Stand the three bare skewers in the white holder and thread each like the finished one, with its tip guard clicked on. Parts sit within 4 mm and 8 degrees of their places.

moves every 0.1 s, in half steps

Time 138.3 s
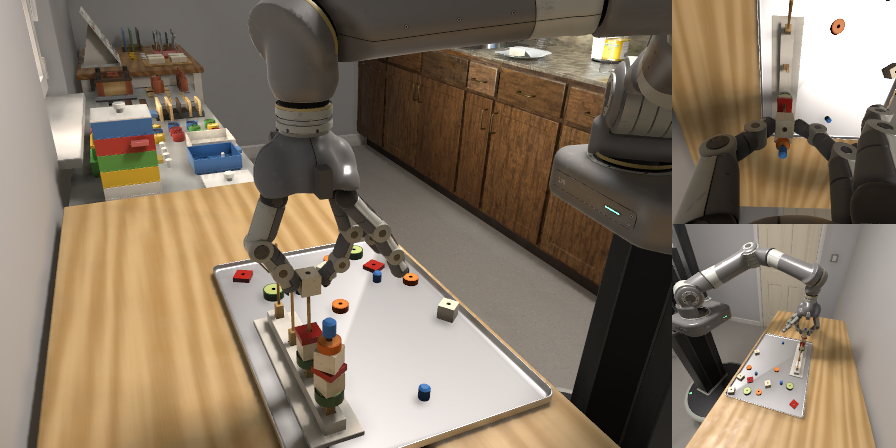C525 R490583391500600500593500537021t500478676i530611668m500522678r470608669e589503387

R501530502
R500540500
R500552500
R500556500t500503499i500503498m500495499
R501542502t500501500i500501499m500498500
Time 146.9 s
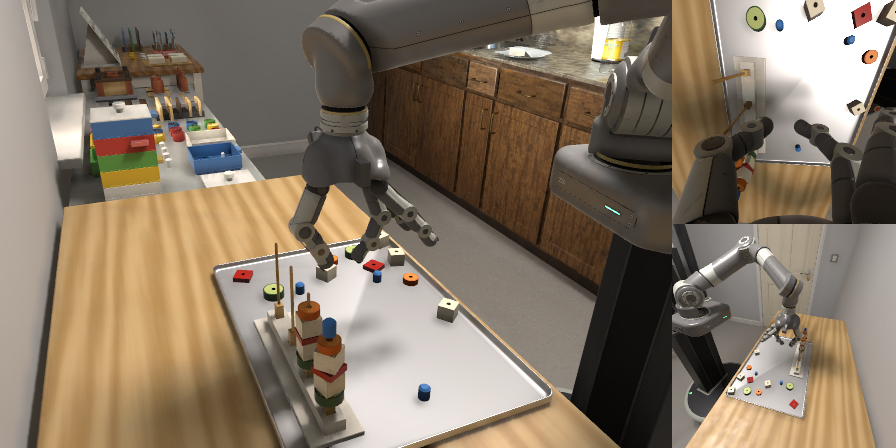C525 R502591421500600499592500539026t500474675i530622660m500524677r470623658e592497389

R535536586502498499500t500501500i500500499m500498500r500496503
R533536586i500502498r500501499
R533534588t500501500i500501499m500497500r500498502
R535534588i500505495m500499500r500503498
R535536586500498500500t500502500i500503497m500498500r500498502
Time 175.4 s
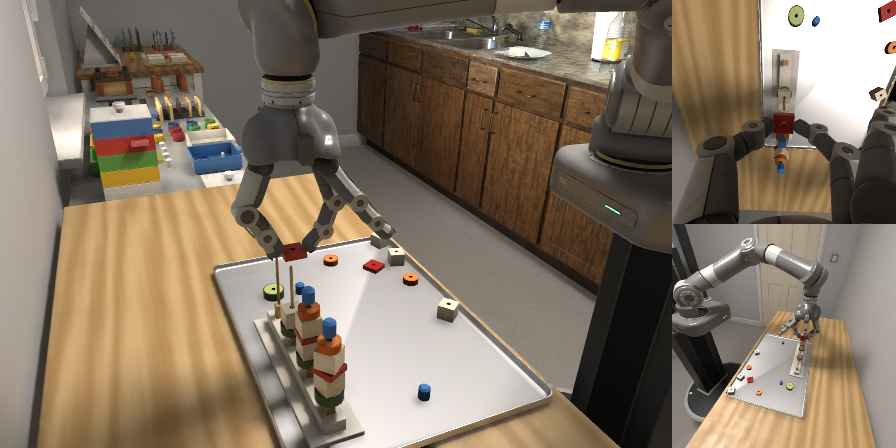C525 R485579406499600500593501538025t500475676i530618663m500523678r470617664e582499392

R495530516
R500528506
R502536499
R500548500
R498558501
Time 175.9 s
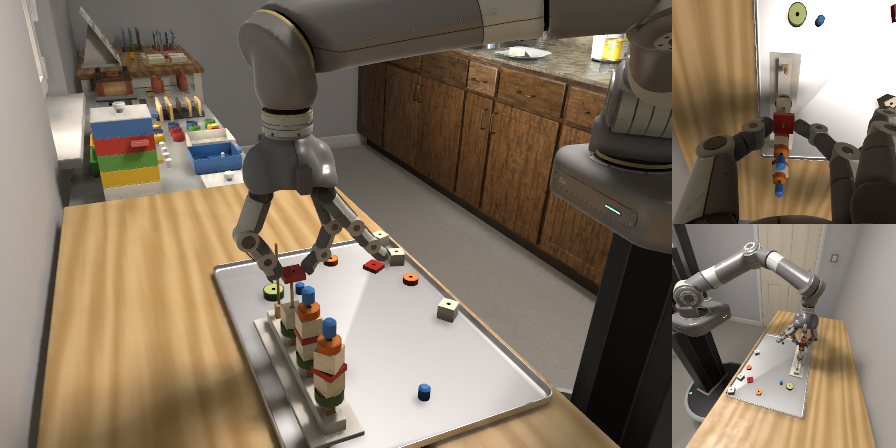C525 R484589408500600500592500538025t500475676i530618663m500523678r470617664e580504391

R500562500t500502500i500502498m500498500r500502498
R500548500t500501500i500501499m500499500r500501499
R500526500t500499500i500501500m500501500r500501499
R502510501t500497500m500502500
Rt500496500m500503500
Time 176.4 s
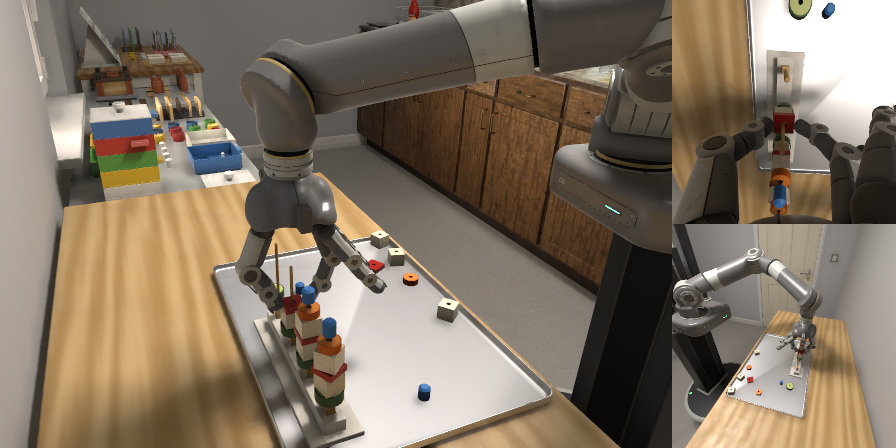C525 R484600408500600500593500538027t500474676i530617664m500524678r470614666e579509389

R500500500t500496500i500501500m500504500
Ri500502499r500506496
R500494500i500504497r500506495
R500468500i500505496r500506495
R500438500i500505496r500506494
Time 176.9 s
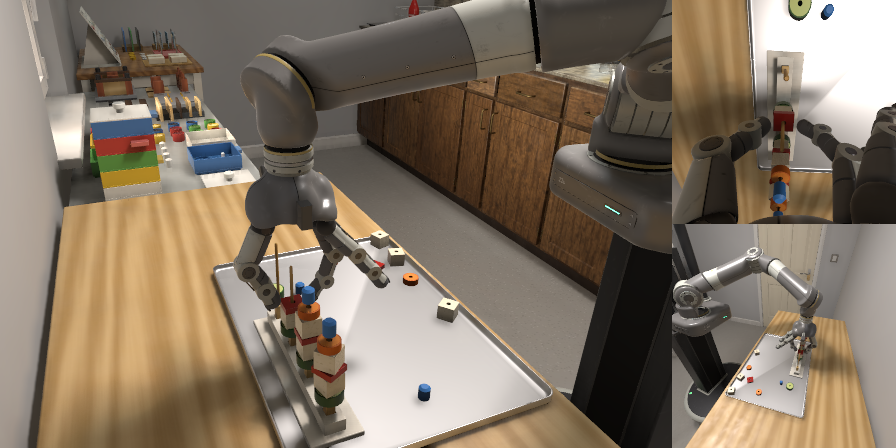C525 R484597408500600500593501538035t500470676i530621660m500528678r470619662e579507389

R501414502500498500500r500505496e513462515
R505406509500494500500i500502498
R522434537500480500500
R539472565500466500500i500503497
R549512579499458498500r500500499
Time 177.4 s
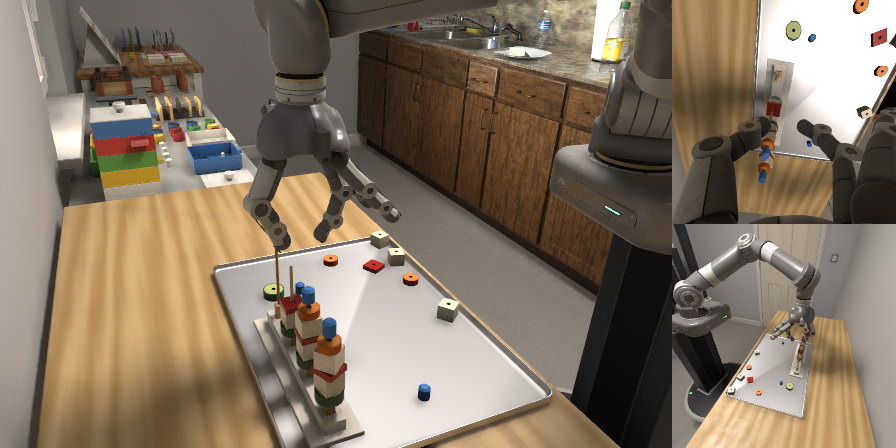C525 R489579416499600499586501551035t500470676i530622659m500528678r470624658e585493395

R552536580501456498500r500501499
R552546580502456499500r500503498
R552546580502454499500
R552544582502456499500r500502498
R550544581502456499500
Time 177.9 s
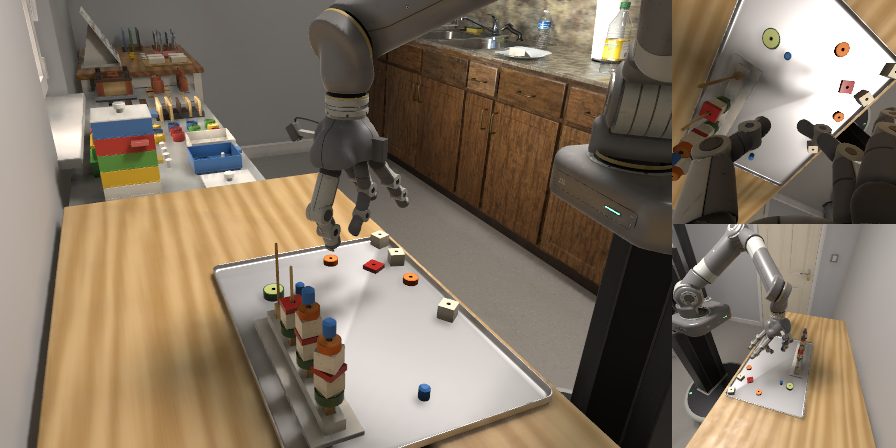C525 R503591438499600499556501583035t500470676i530622659m500528678r470625657e587481404

R550544581502456499500
R552544580502456499500
R552544580502456499500
R550544581502456499500e475478549
R550544581500456500500e470480553
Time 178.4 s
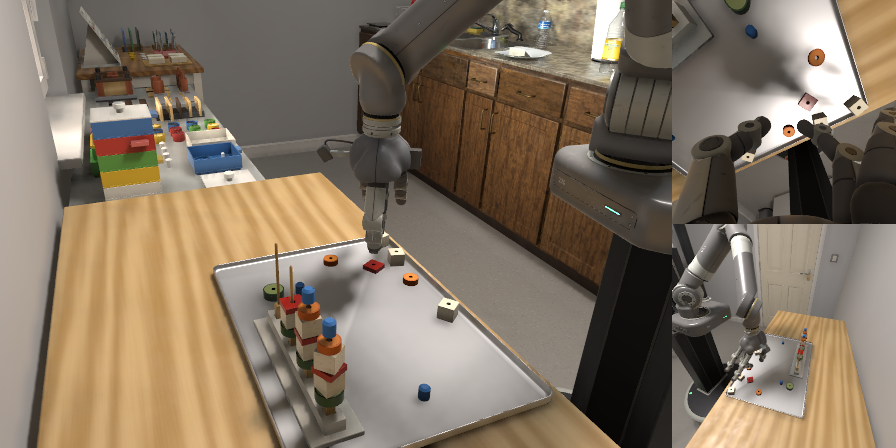C525 R518604461500600500515500599035t500470676i530622659m500528678r470625657e582473418

R549542579500458500500
R541536567502464499500
R532526551502472499500
R518514526502484499500
R507504508
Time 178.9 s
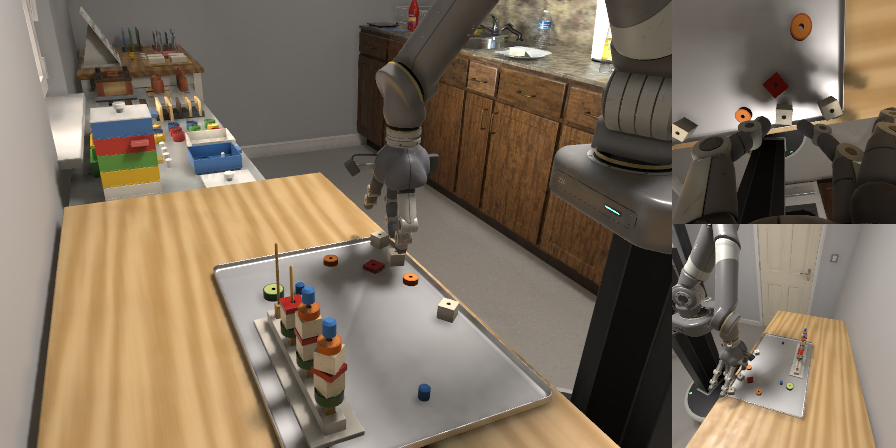C525 R528612477500600500484500599035t500470676i530622659m500528678r470625657e575470431

hold
hold
R498518501500502500500
R498536501500504500500
R498534501
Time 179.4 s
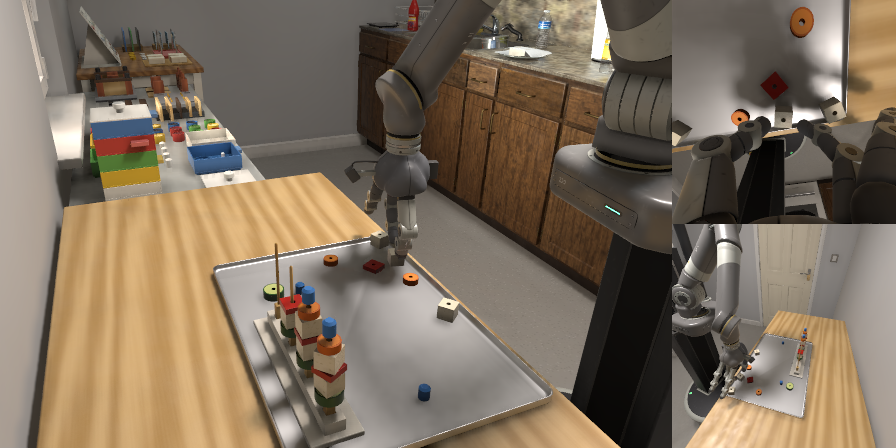C525 R527616477500600500486500599035t500470676i530622659m500528678r470625657e572472430

R500524500t500505500i500502498m500496500
R502518499m500495500
R500514500t500505500m500495500
R500508500500502500500t500505500i500503497m500495500
Rt500505500m500495500
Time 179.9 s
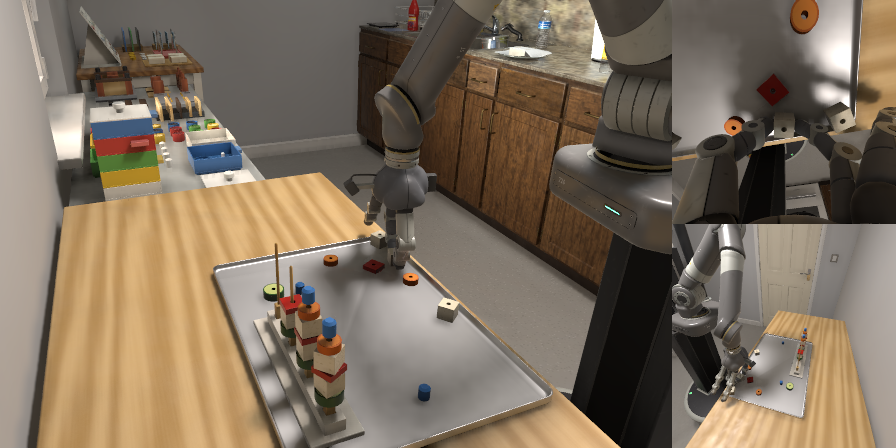C525 R527621477500600500487500599025t500475676i530621660m500523678r470625657e568475430

Rt500501499m500498499
Rt500503499i500501499m500495498r500495504
R500496500i500498501r500493506
R499472498t500504499i500497502m500494499r500493506
R495448491498504501500i500498502r500492506
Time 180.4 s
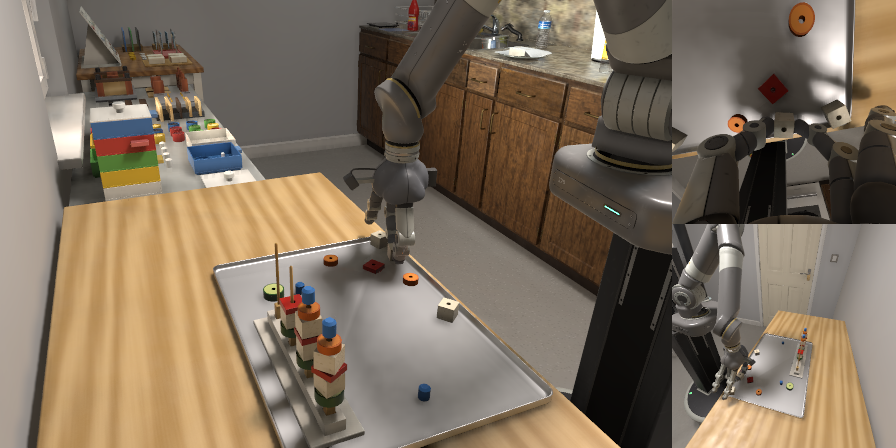C525 R527617476500600500488500599022t500476676i530614666m500522678r470618663e570473430

R482438470500516500500r500493505
R467440447500528500500i500502498m500495498r500494504
R457450429500536500500r500494504
R454458424500540500500
R453460422500540500500e526528435
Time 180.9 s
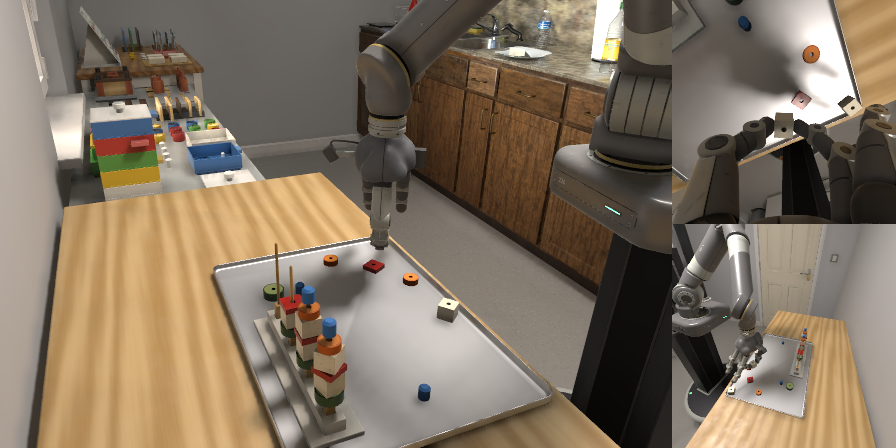C525 R517602460499600500518500598021t500476676i530610669m500521678r470609669e582472419

R453460422499540498500
R453460422499540498500
R454462424500540500500
R453462422500540500500
R455460422498540501500
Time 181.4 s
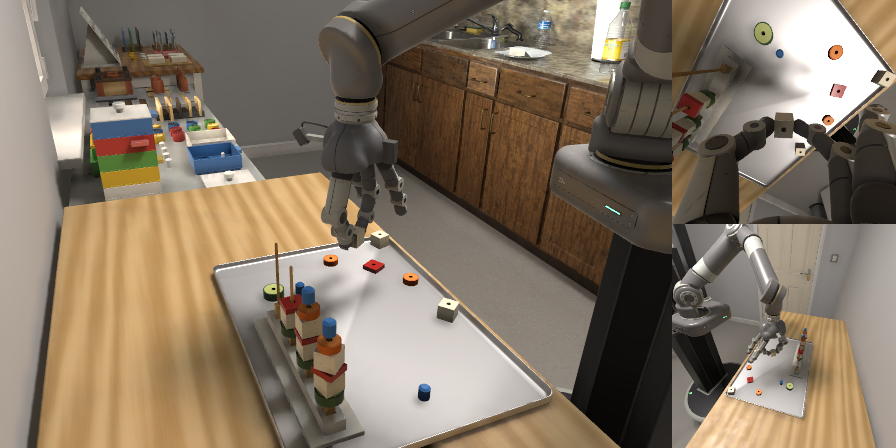C525 R504591438500600501555499583021t500476676i530610669m500521678r470608669e587481404

R454460424498540501500
R454460424500540500500
R454462424500538500500
R454462424498538501500
R454460426498540501500
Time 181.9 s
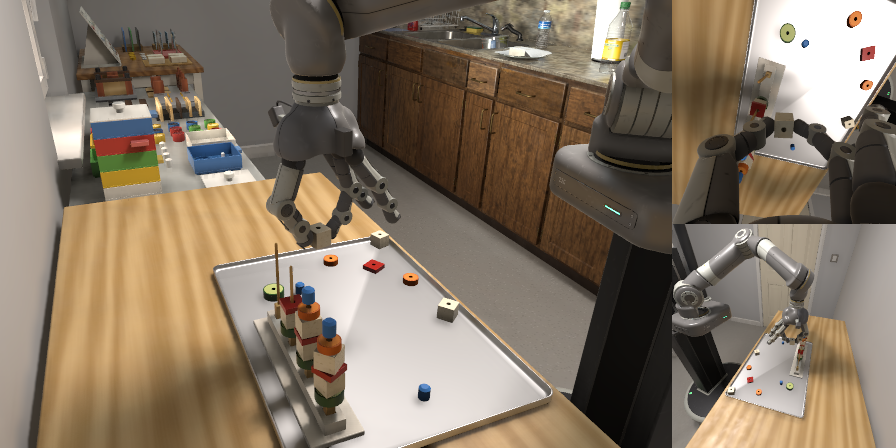C525 R491579416500600501583499556021t500476676i530610669m500521678r470608669e586491396

R455464430498538501500
R466486444498530501500
R478506463498520501500
R488508483
R497504497499502502500
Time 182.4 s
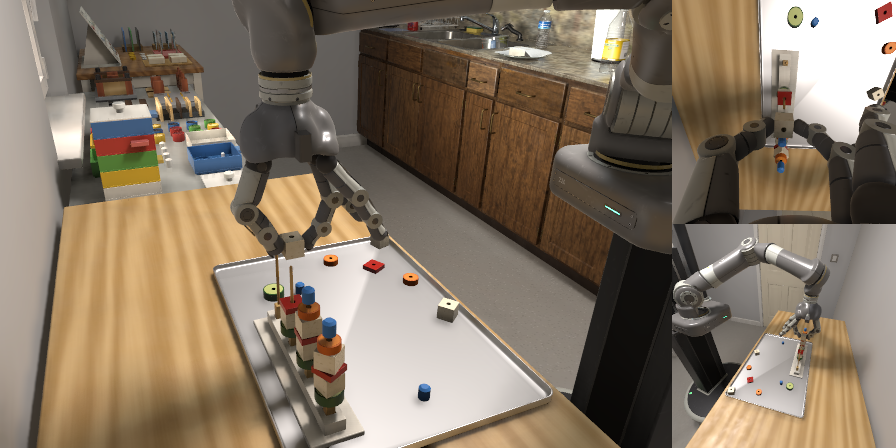C525 R485577405500600500593500538021t500476676i530610669m500521678r470608669e582498393

hold
hold
R496514507
R494526514
R495528512
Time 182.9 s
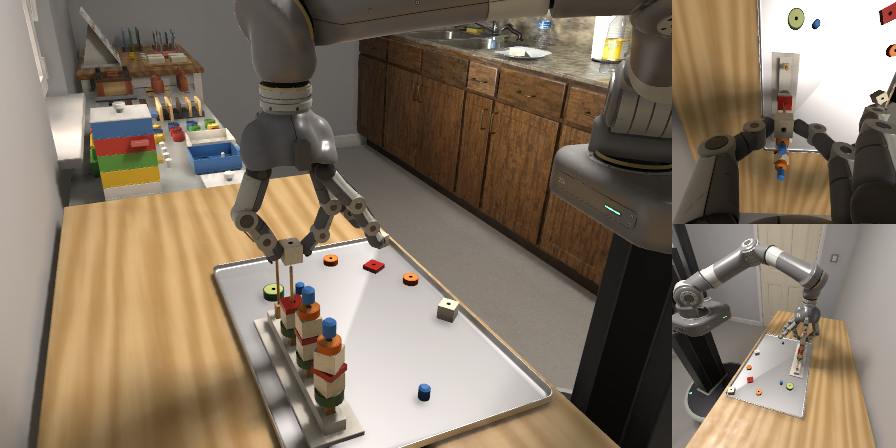C525 R484581407500600500593500538021t500476676i530610669m500521678r470608669e581499393

R498526507
R501532502
R500540500
R500550500
R500556500t500503499i500504497m500497499
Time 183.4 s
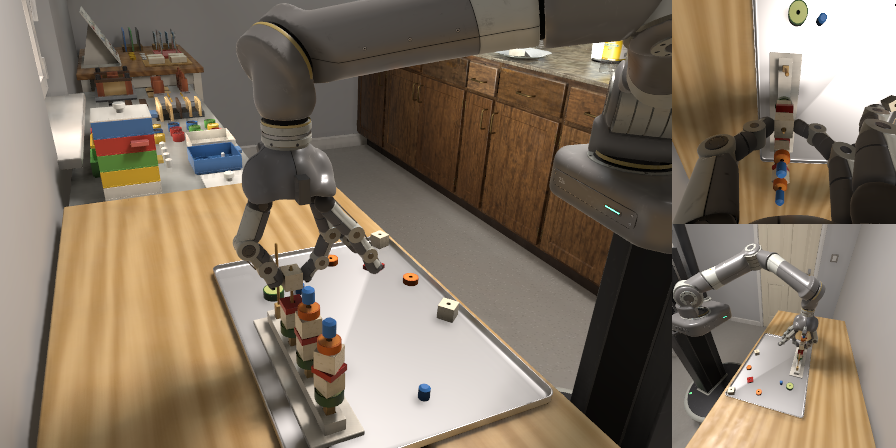C525 R484593407500600500593500538021t500476676i530610669m500521678r470608669e580504391

R500542500t500501500i500502499m500499500e495528489
R500524500t500499500i500501500m500501500
Rt500498500m500502500
Rt500496500m500503500
R500500500t500496500m500504500
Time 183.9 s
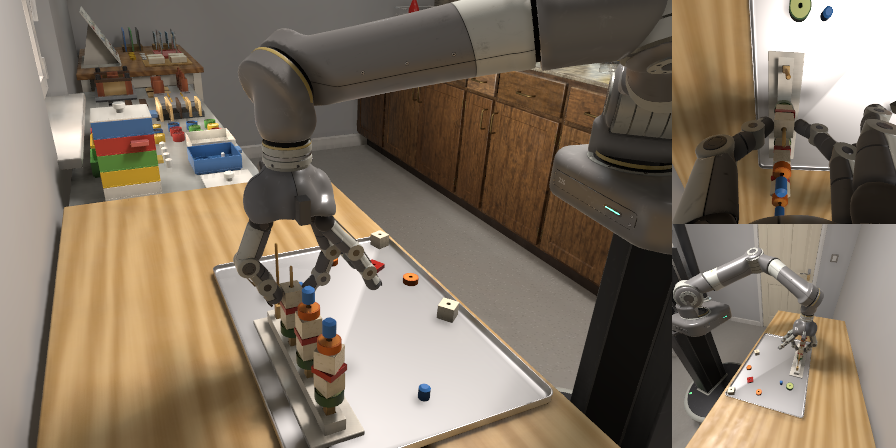C525 R484597407500600500593500538027t500473676i530610669m500524678r470608669e579508389

Ri500503498r500503498
Rt500498500i500508494r500509494
R501484502t500497500i500507495m500502500r500512491
R501454502i500506495m500502500r500511492
R503432516i500506495r500508494
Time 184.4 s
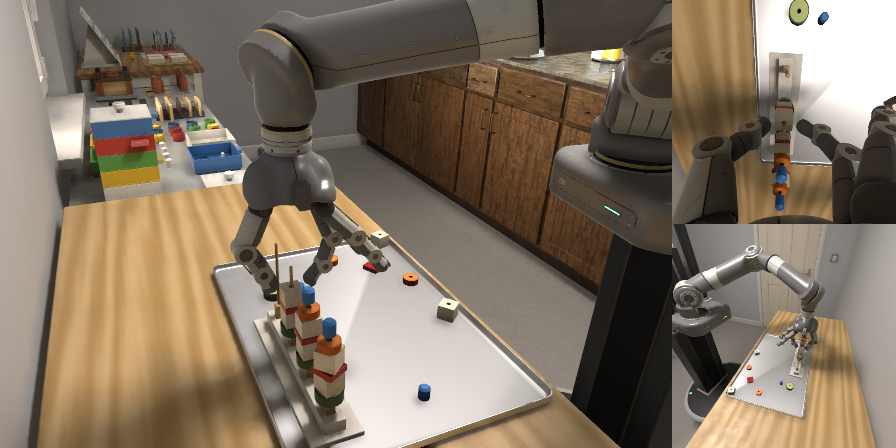C525 R484591408499600500593501538035t500470676i530617664m500528678r470622660e580506390

R509426541499504498500i500507494
R512438567499506498500i500507494r500502498
R516460587500508500500
R517480597500510500500
R518494601502508499500r500503497
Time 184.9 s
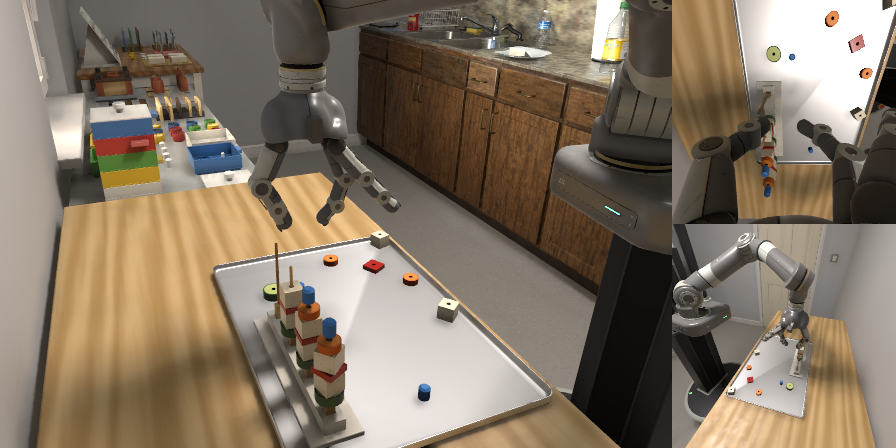C525 R488579430499600499595501531036t500469676i530624657m500528678r470622659e581494397

R518510601501508498500
R519528595499510498500
R516546587502508499500e469514509
R514560579502508499500
R512568574502508499500
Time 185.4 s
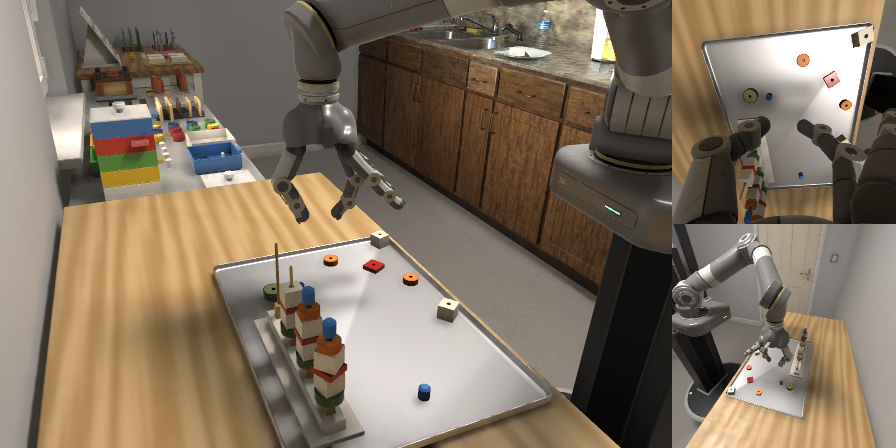C525 R492590455500600500597500524036t500469676i530624657m500528678r470622659e573495402

R513574571501506502500
R513574569501506502500
R515574569502506499500
R512568561502506499500
R509554550501504502500
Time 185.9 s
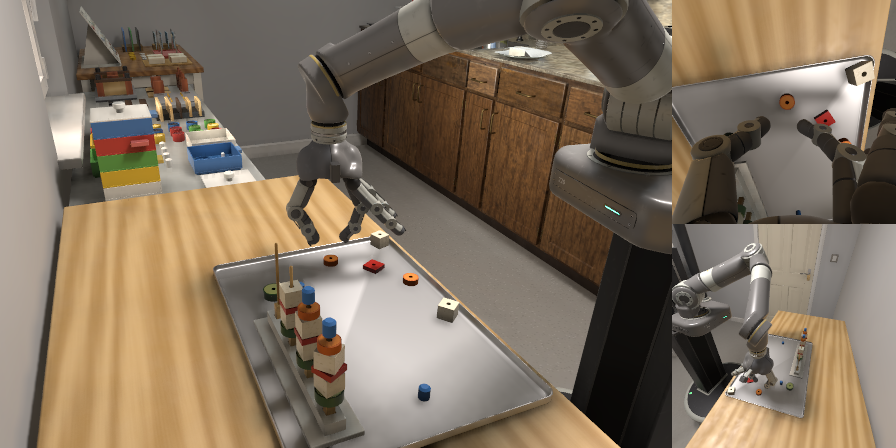C525 R496610473501600500598500518036t500469676i530624657m500528678r470622659e560503407

R506534532501502502500
R504514513
hold
hold
hold
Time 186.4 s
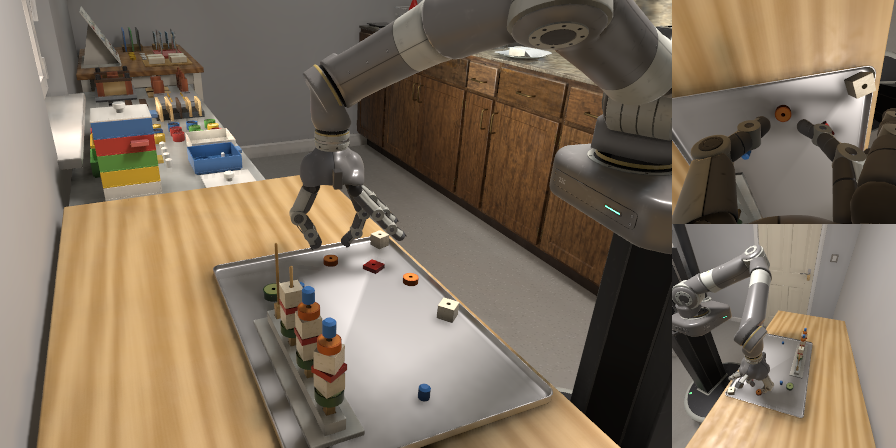C525 R497613476500600500598500518036t500469676i530624657m500528678r470622659e557505408

R498518501
R500534500
R500534500
R500524500t500505500m500495500r500503498
R500518500t500506500
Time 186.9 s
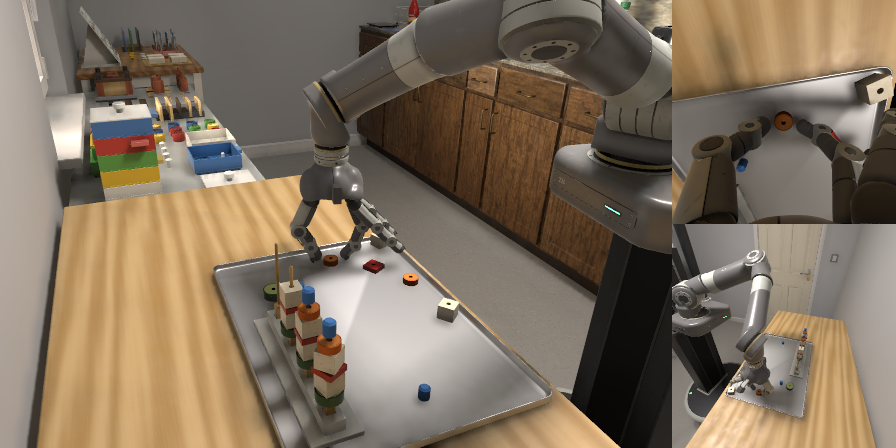C525 R496621476500600500598500518032t500471676i530624657m500526678r470623658e555509408

R500514500t500506500m500495500
R500508500t500506500m500495500
Rt500505500m500495500
R502504499t500502499m500497499
Rt500502498i500497502m500496498r500496504
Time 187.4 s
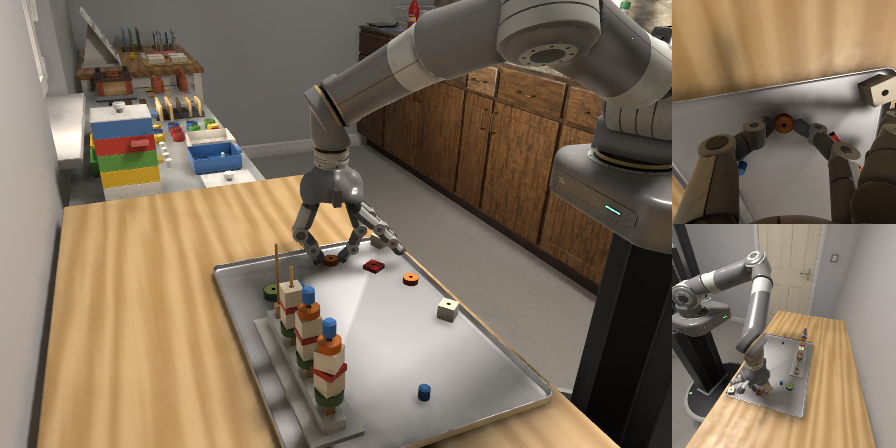C525 R496622476499600500598501518024t500475676i530624657m500523678r470624657e555510408

R502500499i500496504r500494505
R501474498t500504499i500494505m500495499r500493506e509492495
R498442492i500493506m500496499
R496422474500498500500i500495504r500495504
R492416454500496500500
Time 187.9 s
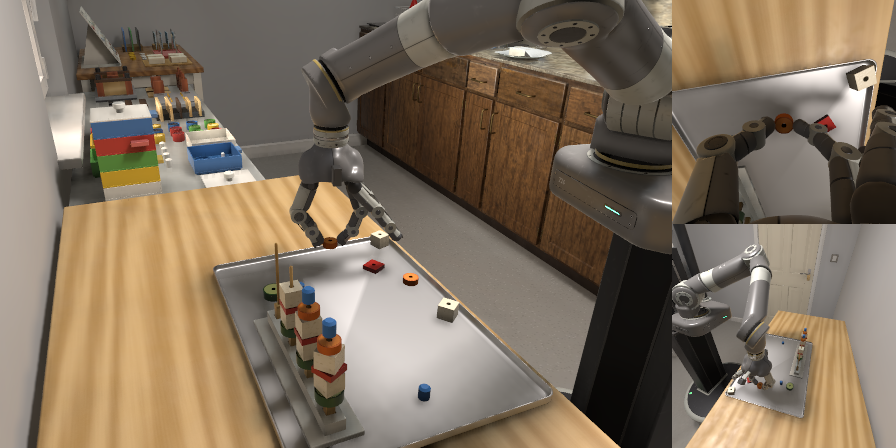C525 R496609472499600500598501519023t500476676i530616664m500522678r470616664e559504407

R490418440499496498500
R488422435499494498500
R488424435500494500500
R489424430500494500500
R487430424499494498500
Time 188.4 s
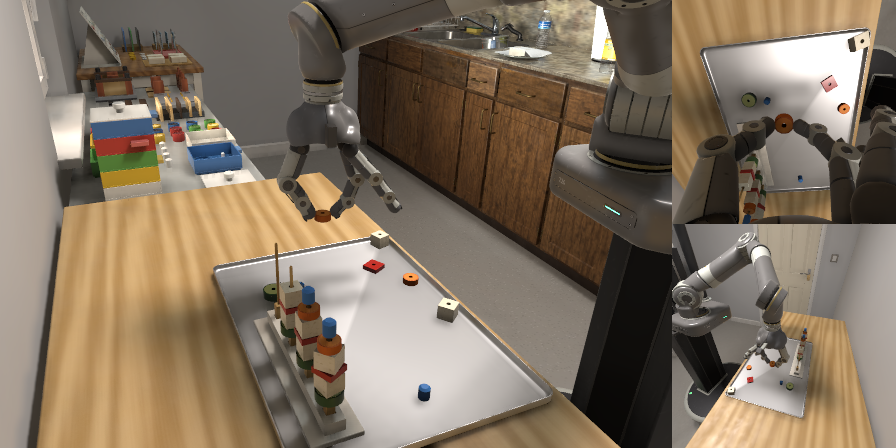C525 R493587453499600500597501524023t500476676i530615665m500522678r470614665e573494402

R486440421499494498500
R484450415500492500500
R484462409500492500500
R485476404499492498500
R482488401498490499500
